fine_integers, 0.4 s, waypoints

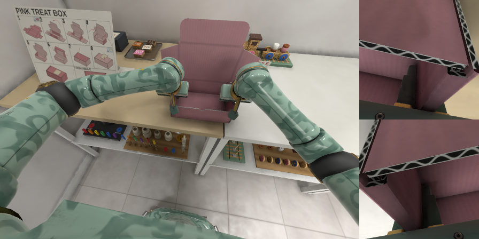R 612 -127 806, 49 2 -87, -4 100 0, 10. L 600 99 807, 50 2 -87, -4 100 0, 10. Base. Head 10 55. Camera 205 12 1213, 56 10 -82, 17 -99 0
61179,-12650,80629,-516,26304,138,950,59976,9861,80706,-554,26218,113,953,0,0,0,1694,9669

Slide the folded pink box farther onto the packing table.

67875,-13716,80508,-416,26303,9,881,66897,8918,80704,-549,26147,116,882,9,6,0,1694,9669
